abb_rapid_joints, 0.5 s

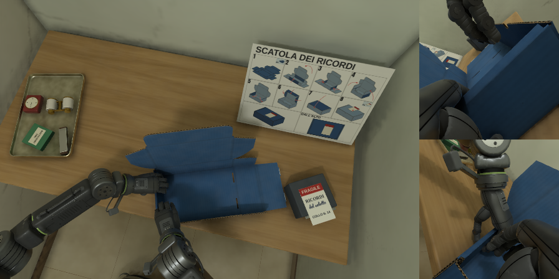R joints 45 38 -51 115 46 -70 21, 507 -72 884, 6 5 -100, 78 63 7, 70, tips 13 -2 105, 17 81 106, 4 81 105, -11 82 102, -23 82 89. L joints 52 20 -58 70 80 -49 -39, 597 -2 808, 8 -20 -98, -38 90 -22, 12, tips 14 -31 101, 18 -56 104, 4 -56 104, -10 -57 101, -23 -59 92. Torso joints 680. Base. Camera 495 -219 1769, 32 10 -94, 27 -96 -1
T_ROB_R: MoveAbsJ [45.1,37.6,-51.3,114.7,46.1,-70.5,21.0], vmax, fine, tool0;
T_ROB_R: g_MoveTo 69.7;
T_ROB_R: Set_thumb [13.2,-1.6,104.9];
T_ROB_R: Set_index [17.4,80.7,105.8];
T_ROB_R: Set_middle [3.8,80.6,105.0];
T_ROB_R: Set_ring [-10.6,81.6,102.0];
T_ROB_R: Set_little [-23.0,81.7,89.0];
T_ROB_L: MoveAbsJ [52.2,20.0,-57.9,69.9,79.8,-49.1,-38.7], vmax, fine, tool0;
T_ROB_L: g_MoveTo 12.1;
T_ROB_L: Set_thumb [13.9,-31.3,101.4];
T_ROB_L: Set_index [17.9,-55.7,104.0];
T_ROB_L: Set_middle [3.8,-56.4,103.9];
T_ROB_L: Set_ring [-10.3,-57.4,101.2];
T_ROB_L: Set_little [-22.8,-58.6,92.1];
Set_torso [680.5];
Set_base [0.0,0.0,0.0];

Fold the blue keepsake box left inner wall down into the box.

T_ROB_R: MoveAbsJ [45.0,37.6,-51.4,114.6,46.0,-70.3,20.9], vmax, fine, tool0;
T_ROB_R: Set_thumb [13.3,-1.6,104.9];
T_ROB_R: Set_middle [3.8,80.9,105.8];
T_ROB_R: Set_ring [-10.6,81.5,102.0];
T_ROB_R: Set_little [-23.0,81.8,89.1];
T_ROB_L: MoveAbsJ [56.9,18.1,-63.2,67.1,76.3,-54.2,-32.7], vmax, fine, tool0;
T_ROB_L: g_MoveTo 0.0;
T_ROB_L: Set_thumb [15.9,-54.8,91.0];
T_ROB_L: Set_index [16.9,-34.2,97.5];
T_ROB_L: Set_middle [4.0,-43.7,101.0];
T_ROB_L: Set_ring [-10.4,-52.0,100.6];
T_ROB_L: Set_little [-22.8,-53.4,91.1];
Set_torso [682.3];
